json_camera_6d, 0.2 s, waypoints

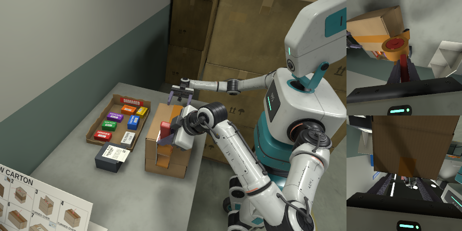R 27 -60 1148, -18 54 -82, 98 20 -8, 90. L -35 81 762, -52 32 79, -26 82 -50, 22. Base. Camera 911, 10 -78 -62
{"right": {"position": [0.027, -0.060, 1.148], "rotation": [-0.116, 0.816, 0.566, 0.977, 0.196, -0.082], "gripper": 0.090}, "left": {"position": [-0.035, 0.081, 0.762], "rotation": [0.811, 0.469, 0.349, -0.261, 0.825, -0.501], "gripper": 0.022}, "base": [0.000, 0.000, 0.000]}

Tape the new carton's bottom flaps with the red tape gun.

{"right": {"position": [0.026, -0.044, 1.158], "rotation": [-0.109, 0.793, 0.599, 0.978, 0.194, -0.079], "gripper": 0.090}, "left": {"position": [-0.046, 0.098, 0.768], "rotation": [0.681, 0.700, 0.212, -0.444, 0.626, -0.641], "gripper": 0.000}, "base": [0.000, 0.000, 0.000]}
